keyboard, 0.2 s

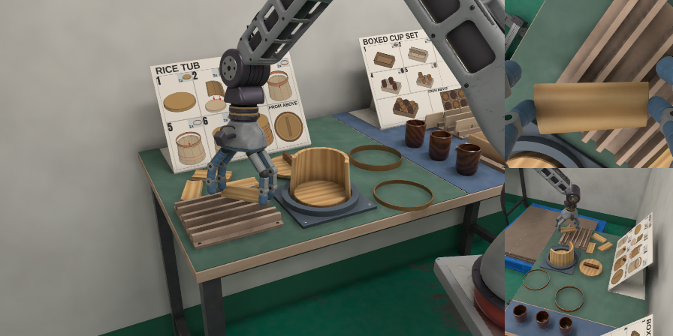R -45 469 861, -8 97 -21, -87 4 50, 105, tips 18 -60 147, 18 61 147, -18 59 147, -18 -53 146. Camera 562, -2 44 90, 100 5 0

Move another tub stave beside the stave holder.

> a8 f3 s23 i1 q18 j1 x1
